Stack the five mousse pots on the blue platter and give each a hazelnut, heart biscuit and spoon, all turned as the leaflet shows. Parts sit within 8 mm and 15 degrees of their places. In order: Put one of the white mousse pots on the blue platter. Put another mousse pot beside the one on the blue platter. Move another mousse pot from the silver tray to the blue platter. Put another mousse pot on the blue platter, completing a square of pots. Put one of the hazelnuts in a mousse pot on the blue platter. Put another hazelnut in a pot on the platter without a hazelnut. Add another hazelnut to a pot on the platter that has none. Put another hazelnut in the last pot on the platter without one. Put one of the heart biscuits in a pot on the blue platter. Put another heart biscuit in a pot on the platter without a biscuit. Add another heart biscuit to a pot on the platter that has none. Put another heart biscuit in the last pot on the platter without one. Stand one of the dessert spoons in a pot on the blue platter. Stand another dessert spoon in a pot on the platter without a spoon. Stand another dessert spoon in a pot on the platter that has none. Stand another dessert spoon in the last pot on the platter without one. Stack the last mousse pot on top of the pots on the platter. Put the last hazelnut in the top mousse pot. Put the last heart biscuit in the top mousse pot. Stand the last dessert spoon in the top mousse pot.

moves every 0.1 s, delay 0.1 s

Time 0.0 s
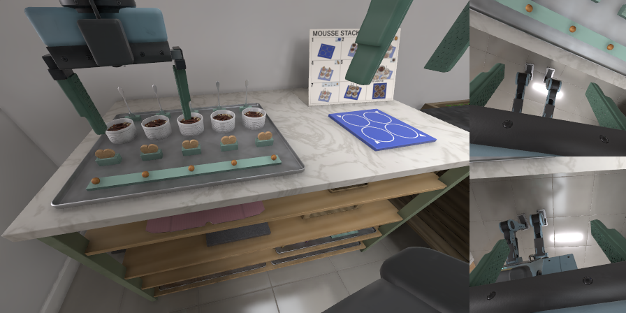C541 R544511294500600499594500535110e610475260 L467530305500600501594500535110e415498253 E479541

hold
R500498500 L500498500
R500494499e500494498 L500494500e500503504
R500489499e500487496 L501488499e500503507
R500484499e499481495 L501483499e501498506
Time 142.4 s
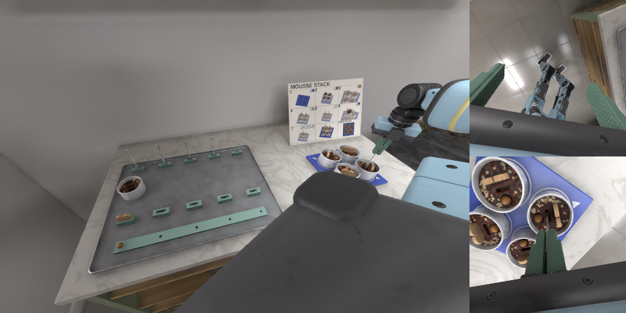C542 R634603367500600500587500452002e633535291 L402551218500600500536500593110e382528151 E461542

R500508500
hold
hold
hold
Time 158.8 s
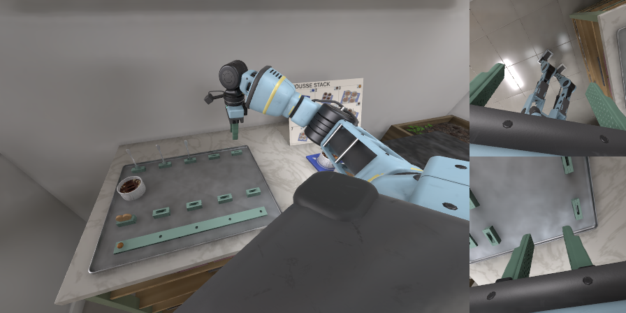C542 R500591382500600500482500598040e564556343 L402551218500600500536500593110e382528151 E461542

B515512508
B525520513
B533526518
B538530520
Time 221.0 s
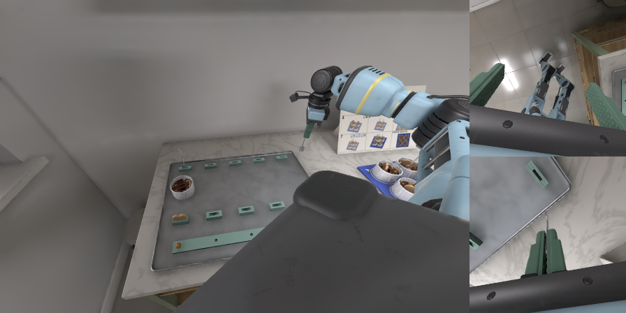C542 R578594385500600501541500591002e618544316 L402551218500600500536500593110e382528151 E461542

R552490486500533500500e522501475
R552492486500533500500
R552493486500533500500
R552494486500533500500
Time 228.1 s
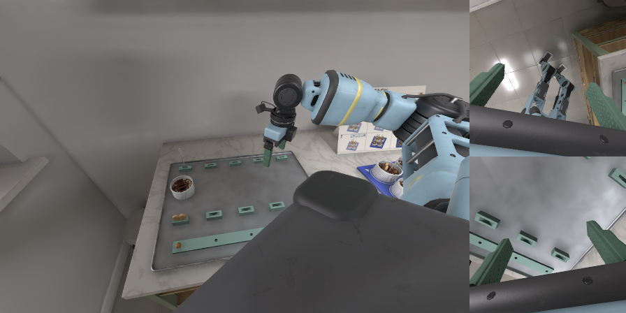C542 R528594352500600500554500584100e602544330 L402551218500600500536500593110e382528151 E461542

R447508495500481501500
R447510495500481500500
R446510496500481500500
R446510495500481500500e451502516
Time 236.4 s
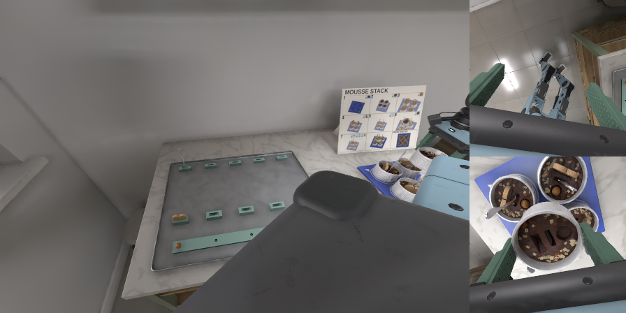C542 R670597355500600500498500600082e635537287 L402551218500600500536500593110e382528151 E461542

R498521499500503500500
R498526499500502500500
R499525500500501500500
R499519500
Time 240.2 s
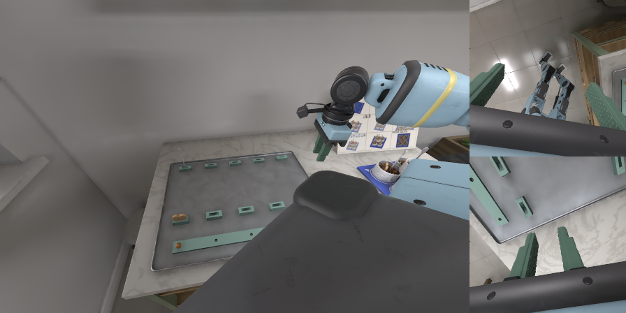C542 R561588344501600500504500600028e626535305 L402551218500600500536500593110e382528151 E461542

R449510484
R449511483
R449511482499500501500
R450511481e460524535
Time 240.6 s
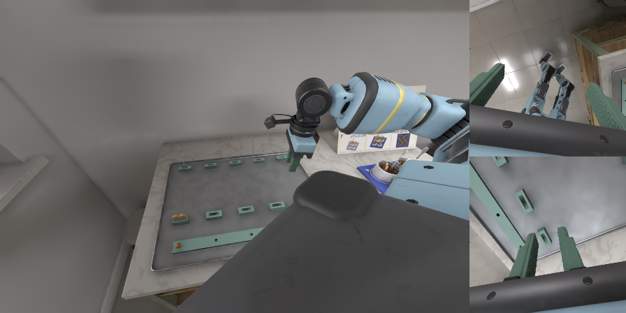C542 R539592337500600500505500600028e612546322 L402551218500600500536500593110e382528151 E461542

R451512480e454522533
R451512479500501500500
R451513478
R452512478
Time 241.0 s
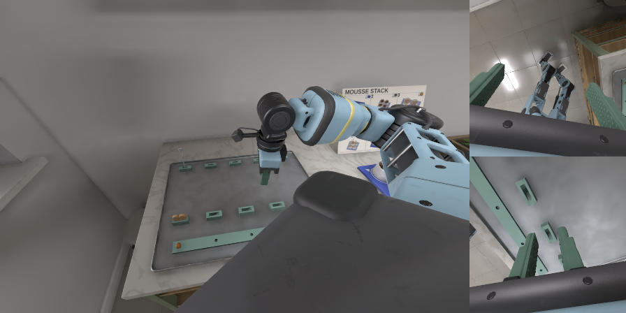C542 R518597328500600500506500600028e591556336 L402551218500600500536500593110e382528151 E461542

R453514476
R454515475
R454515475
R455516474e447513502
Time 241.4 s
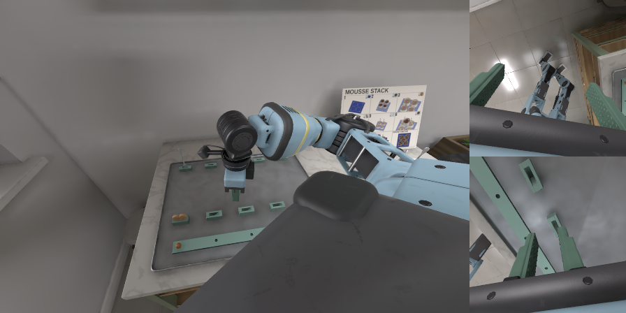C542 R497603317500600500506500600028e566565341 L402551218500600500536500593110e382528151 E461542

R455517474500501501500e449503501
R456517474e450503498
R458519473e451510492
R459519472
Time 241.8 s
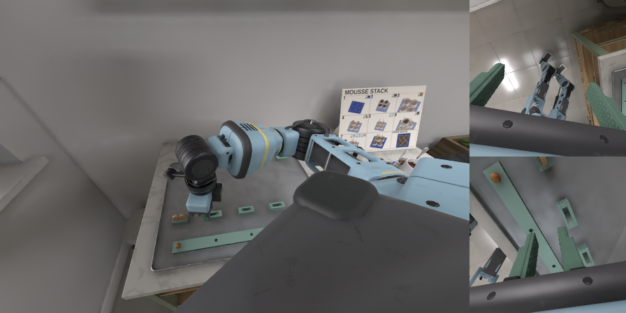C542 R478611306500600500507500600028e543568340 L402551218500600500536500593110e382528151 E461542

R462522474500500500500
R467523477
R477521484
R488518491
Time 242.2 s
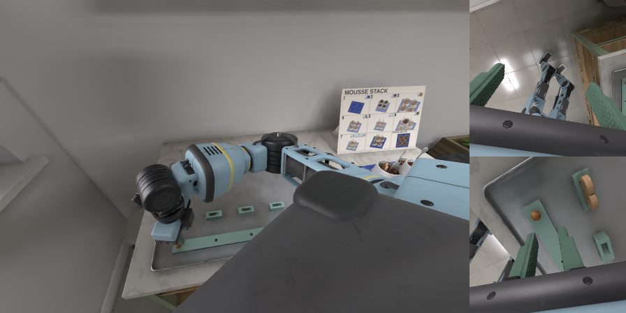C542 R462620295501600500507500600028e528574334 L402552218500600500536500593110e382528151 E461542

R495510497
R499503499
hold
hold
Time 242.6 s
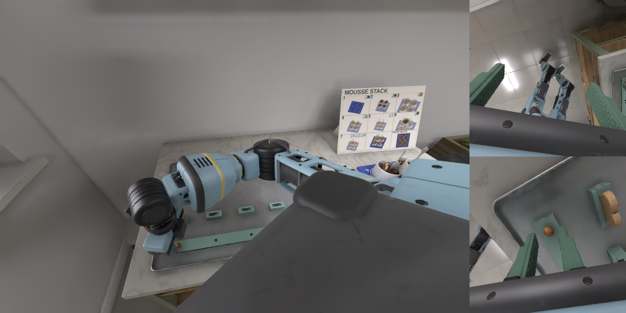C542 R460624294500600500507500600028e527576333 L402551218500600500536500593110e382528151 E461542

R502506501
R504512501
R504513501
R502509500
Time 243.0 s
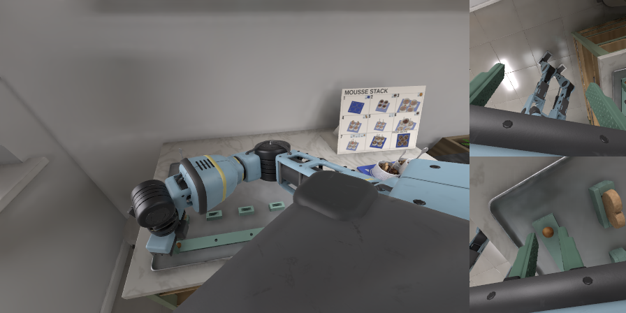C542 R461627294500600500507500600028e528578332 L402551218500600500536500593110e382528151 E461542

R500505500
hold
hold
R500500500500500500483
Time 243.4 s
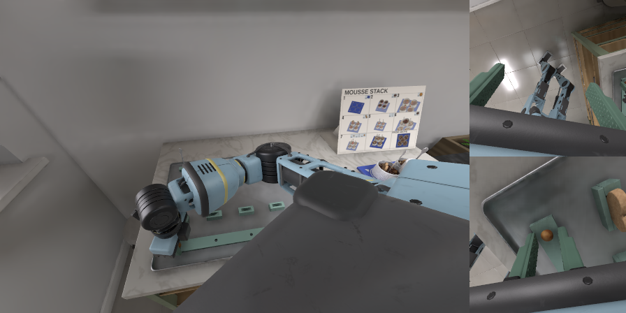C542 R461629294500600500507500600028e529578332 L402551218500600500536500593110e382528151 E461542

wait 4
R500500500500500500496
hold
hold
R500494500
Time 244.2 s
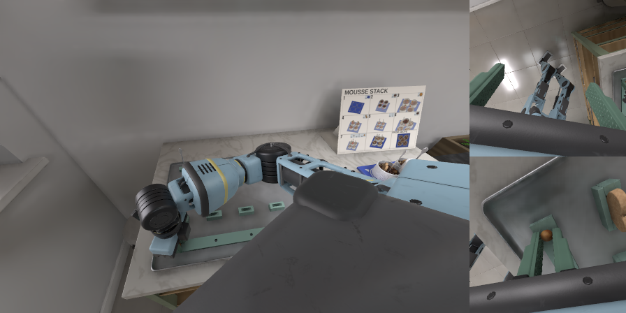C542 R461629294500600500507500600015e529578332 L402551218500600500536500593110e382528151 E461542

R501488500500501500500
R505482504499502500500
R511478509500504500500
R521473516500506500500e521484514
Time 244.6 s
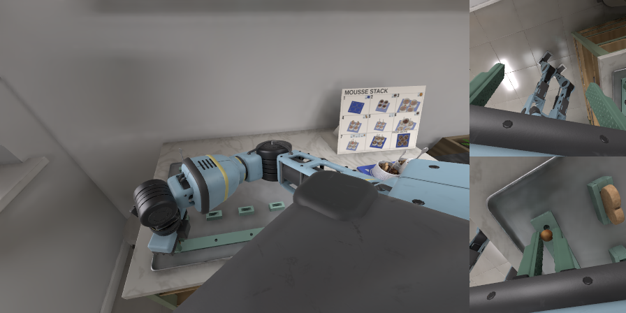C542 R463623295500600500509500600015e531575334 L402552218500600500536500593110e382528151 E461542

R531472522500508500500
R537473526500508500500
R540476528500508500500
R541478528500509499500
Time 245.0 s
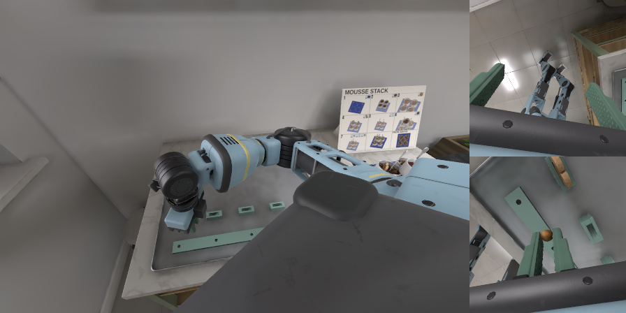C542 R476611305499600500520500598015e548568340 L402551218500600500536500593110e382528151 E461542

R542479527500509499500
R542480527500508500500
R544481527500508500500
R545482525500509499500e553480494
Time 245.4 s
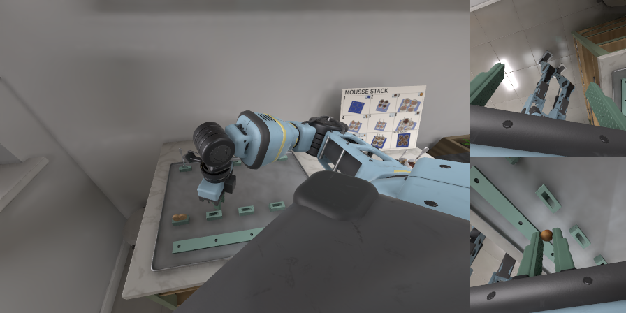C542 R495602317499600500533500594015e571561341 L402551218500600500536500593110e382528151 E461542

R545483525500509499500e552479490
R545484524500508500500e552480485
R546484523500508500500
R547484523500508499500
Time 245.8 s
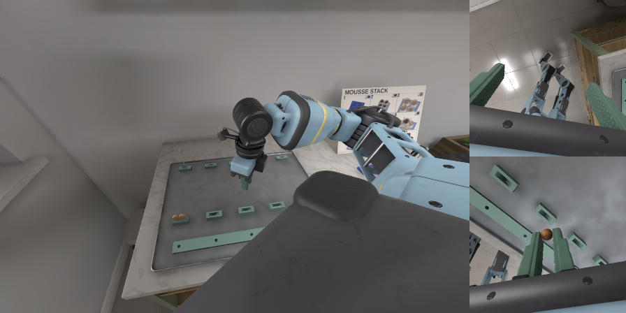C542 R515595328499600500545500589015e594552334 L402551218500600500536500593110e382528151 E461542

R547485522500508499500
R548486521500509500500
R549487520500509500500
R549487519500508500500
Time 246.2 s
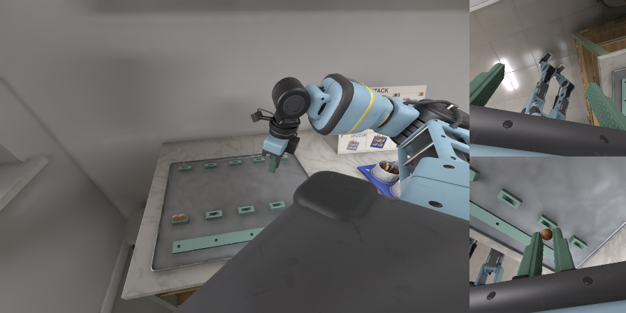C542 R535588337499600500556500583015e613544321 L402551218500600500536500593110e382528151 E461542

R550488518500508499500
R550489517500509499500
R550489516500509500500
R551489516500508500500e520490468
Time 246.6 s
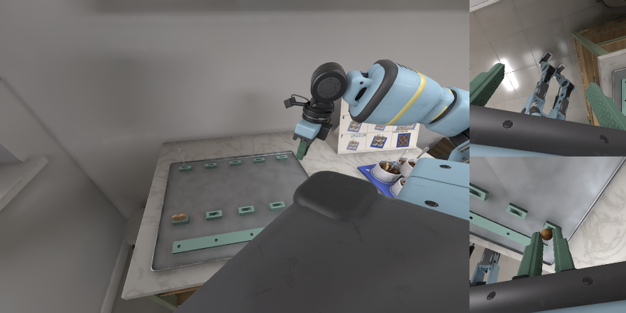C542 R557583345500600500567501574015e626536305 L402551218500600500536500593110e382528151 E461542

R552490515500508499500
R552492513500509499500
R552493512500509499500
R552493511501509500500
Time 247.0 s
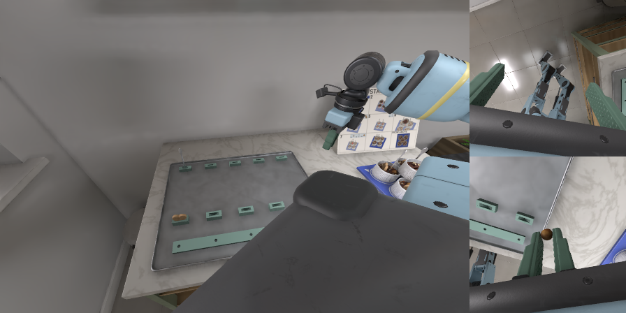C542 R579580352499600499576501565015e632533293 L402552218500600500536500593110e382528151 E461542

R553494510501508500500
R553496509500508499500e506498482
R553497508500508499500
R553498508500509500500
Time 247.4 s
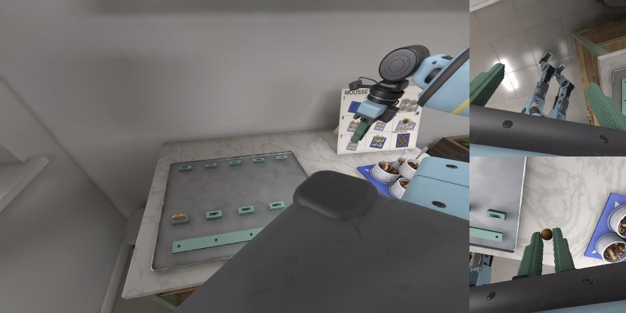C542 R602578356499600500583501555015e634531285 L402551218500600500536500593110e382528151 E461542

R554499506500509500500
R553501505500508499500
R553503504500508499500
R553506504501509499500e501503500
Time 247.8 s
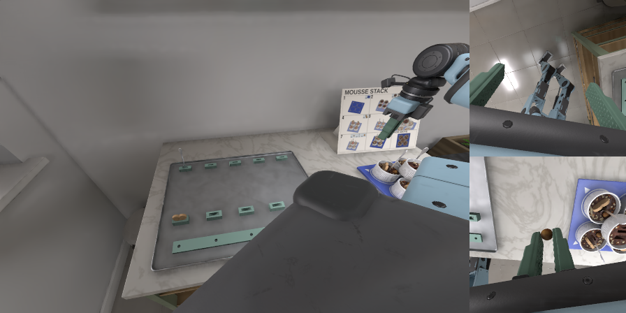C542 R626577359499600499590501544015e635530282 L402551218500600500536500593110e382528151 E461542

R553509503501509499500e500505502
R552512501500508499500e499505506
R550517500500508499500
R548523500500509499500
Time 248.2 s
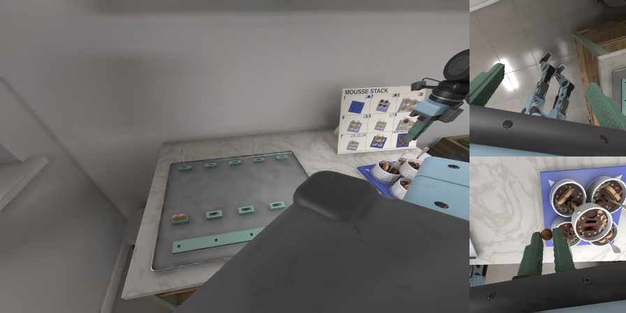C542 R649582360499600500595501532015e635532284 L402551218500600500536500593110e382528151 E461542

R543530500500509500500
R533536500500507500500
R523538501500505499500
R512533501500503499500
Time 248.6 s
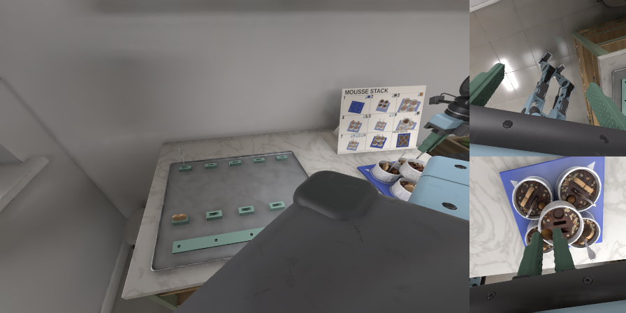C542 R666595359499600500598501520015e633538291 L402551218500600500536500593110e382528151 E461542

R505524501
R501512500
R500504500
hold
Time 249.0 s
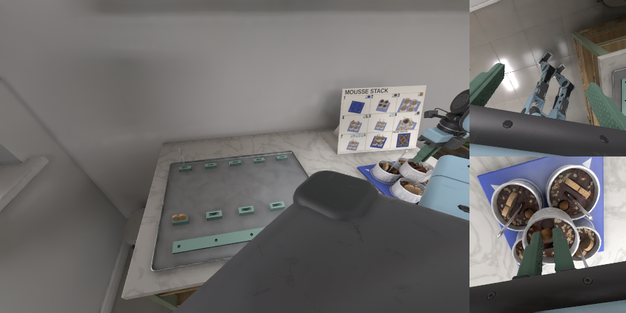C542 R669604359499600500598501519015e633540292 L402551218500600500536500593110e382528151 E461542

hold
R500506501
R500512501501501499500
R500513500
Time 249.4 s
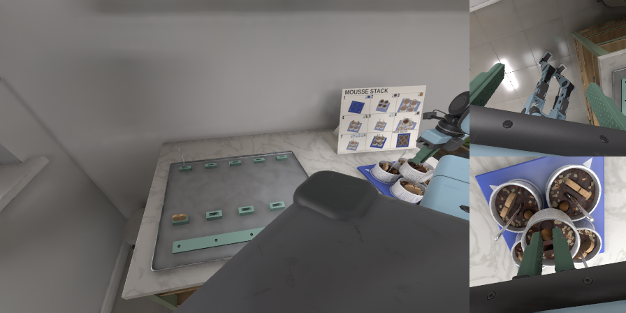C542 R669607360500600500598500518015e633541292 L402551218500600500536500593110e382528151 E461542

R500509500
R500504500
R500501500
hold
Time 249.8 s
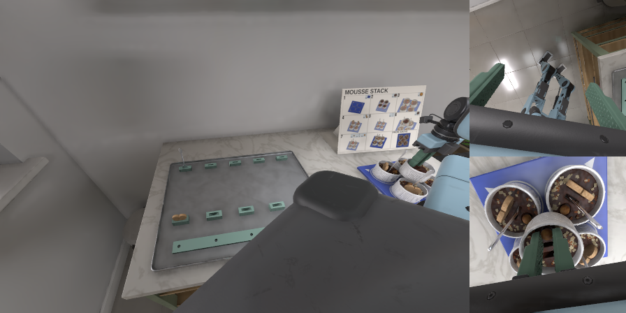C542 R669609360500600501598500518015e633541292 L402551218500600500536500593110e382528151 E461542

hold
R500500500500500500510
R500500500500500500505
hold
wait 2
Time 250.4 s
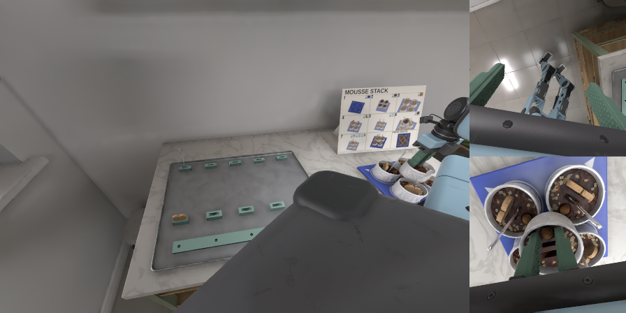C542 R669609360500600501598500518020e633541292 L402551218500600500536500593110e382528151 E461542

hold
R500477500
R498456500
R488457498
R475470498
